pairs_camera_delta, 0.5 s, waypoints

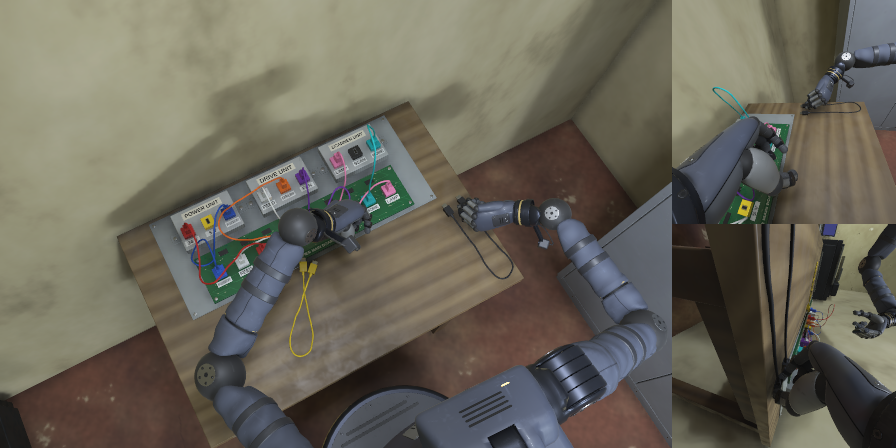R 320 -47 1604, -48 -46 75, -83 51 -21, 3, tips 15 33 124, 17 59 125, 6 43 72, -10 40 64, -21 39 58. L 55 28 1389, 31 51 80, -52 79 -31, 16, tips 15 -25 125, 15 -68 125, 7 -43 74, -10 -40 66, -21 -39 60. Base. Camera 1489, 3 -35 -94

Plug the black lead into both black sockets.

R: position x=+0 y=+0 z=+0 rotation rx=+0.4 ry=-0.4 rz=+0.7 grip=-3 thumb thumb_x=+5 thumb_y=+35 thumb_z=-16 index index_x=+6 index_y=-33 index_z=-18 middle middle_x=+0 middle_y=+0 middle_z=-5 ring ring_x=+0 ring_y=+0 ring_z=-6 little little_x=+1 little_y=+0 little_z=-4 | L: position x=+0 y=+0 z=+0 grip=+1 thumb thumb_x=+0 thumb_y=+0 thumb_z=+0 index index_x=+0 index_y=+0 index_z=+0 middle middle_x=+0 middle_y=+0 middle_z=+0 ring ring_x=+0 ring_y=+0 ring_z=+0 little little_x=+0 little_y=+0 little_z=+0 | base forward=+0 left=+0 turn_left=+0.0
